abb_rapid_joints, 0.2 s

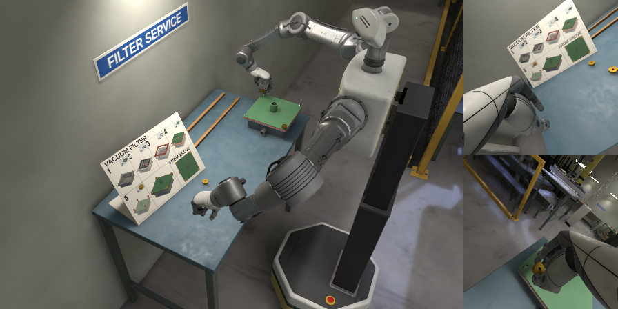R joints 82 46 -126 49 -56 89 -13, 610 -402 130, 0 0 -100, -94 -33 0, 19, tips 16 32 134, 26 67 136, 7 67 135, -11 46 60. L joints 27 108 -83 123 -13 -18 112, 422 503 174, 0 0 -100, -100 0 0, 9, tips 16 -33 134, 16 -69 135, 7 -47 80, -11 -44 71. Torso joints 855. Base. Camera -51 1210 1250, 34 -65 -68, -88 -47 0
T_ROB_R: MoveAbsJ [82.0,45.8,-125.7,48.7,-56.0,89.2,-12.9], vmax, fine, tool0;
T_ROB_R: g_MoveTo 19.1;
T_ROB_R: Set_thumb [15.6,32.1,133.6];
T_ROB_R: Set_index [25.6,67.5,135.6];
T_ROB_R: Set_middle [6.6,67.2,135.0];
T_ROB_R: Set_ring [-10.7,46.3,60.1];
T_ROB_L: MoveAbsJ [27.0,108.4,-82.7,122.7,-12.7,-17.9,111.8], vmax, fine, tool0;
T_ROB_L: g_MoveTo 9.3;
T_ROB_L: Set_thumb [15.6,-32.5,134.0];
T_ROB_L: Set_index [16.4,-68.6,135.2];
T_ROB_L: Set_middle [6.7,-47.3,80.1];
T_ROB_L: Set_ring [-11.0,-43.5,71.2];
Set_torso [855.1];
Set_base [0.0,0.0,0.0];

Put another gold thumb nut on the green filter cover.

T_ROB_R: MoveAbsJ [81.8,45.8,-125.8,48.3,-56.0,89.2,-13.2], vmax, fine, tool0;
T_ROB_R: g_MoveTo 4.2;
T_ROB_R: Set_thumb [15.1,52.1,127.6];
T_ROB_R: Set_index [23.7,56.1,132.0];
T_ROB_R: Set_middle [6.4,58.5,131.6];
T_ROB_R: Set_ring [-10.7,45.5,60.7];
T_ROB_L: g_MoveTo 9.2;
T_ROB_L: Set_thumb [15.4,-32.5,134.0];
T_ROB_L: Set_index [16.2,-69.4,135.0];
T_ROB_L: Set_middle [7.0,-47.6,80.0];
T_ROB_L: Set_ring [-11.0,-44.2,70.8];
Set_base [0.1,0.2,0.0];
